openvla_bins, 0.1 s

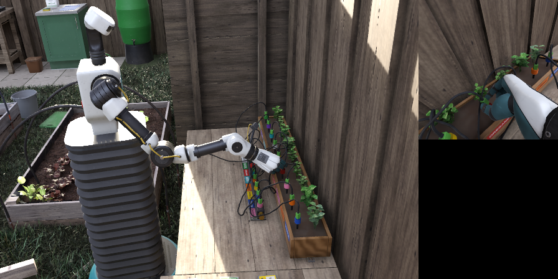R 305 104 1738, 64 32 70, 63 32 -71, 1, tips 17 35 124, 16 58 125, 7 45 63, -10 43 56, -22 42 51. Base. Camera 1066, -6 -88 -47

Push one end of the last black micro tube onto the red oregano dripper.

127 130 128 131 137 121 0 128 130 127 129 126 127 128 128 128 128 128 128 128 128 128 128 128 128
